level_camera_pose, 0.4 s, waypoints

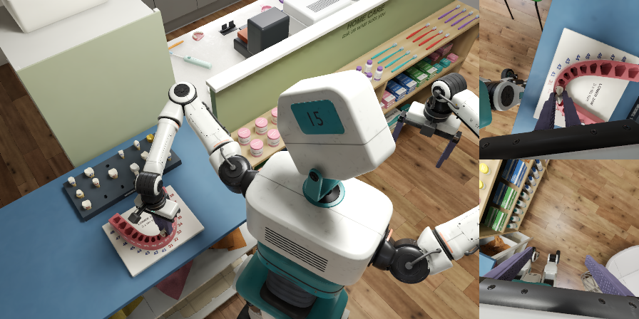R 490 942 736, 0 100 0, 84 0 -54, 128. L -285 1161 615, 0 100 -1, -91 0 41, 17. Base. Camera 1235, -3 79 61, 100 4 0
R622735434500600500584500446128 L429790404500600499409500541017 B500500500

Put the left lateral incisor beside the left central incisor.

L429790404499600500409499541027
